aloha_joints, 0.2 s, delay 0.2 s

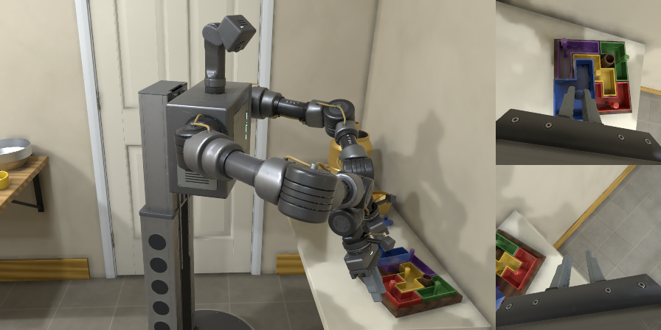R joints 96 43 -112 115 -72 -33 0, 559 -330 171, 47 -16 -87, -33 -94 0, 28. L joints 91 -14 -118 70 -70 -19 13, 607 -24 126, 48 14 -87, 28 -96 0, 15. Torso joints 717. Base. Camera 388 -1257 861, -17 91 -38, 98 19 3
[1.597, -0.248, -2.056, 1.220, -1.230, -0.324, 0.230, 0.14, 1.673, 0.749, -1.948, 2.007, -1.259, -0.584, 0.001, 0.25, 0.717, 0.000, 0.000, 0.000]

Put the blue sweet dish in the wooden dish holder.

[1.508, -0.259, -2.105, 1.160, -1.160, -0.377, 0.203, 0.00, 1.674, 0.748, -1.949, 2.008, -1.260, -0.585, 0.003, 0.25, 0.717, 0.000, 0.000, 0.000]
